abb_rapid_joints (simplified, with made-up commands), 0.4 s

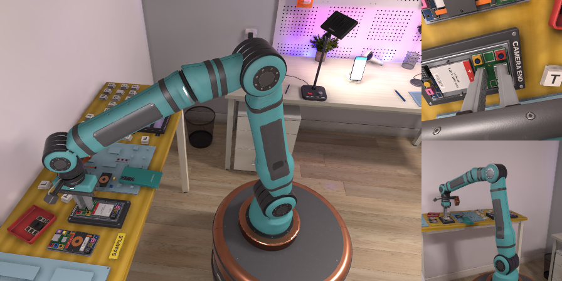R joints -34 9 104 0 67 113, 607 369 36, 0 0 -100, 98 19 1, 17. Camera 63 769 809, 24 -70 -67, -95 -32 0
MoveAbsJ [-34.0,8.7,104.0,0.0,66.9,112.8], v10, fine, tool0;
g_MoveTo 16.6;

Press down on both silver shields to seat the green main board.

MoveAbsJ [-34.0,8.8,104.0,0.0,67.2,112.8], v10, fine, tool0;
g_MoveTo 16.4;
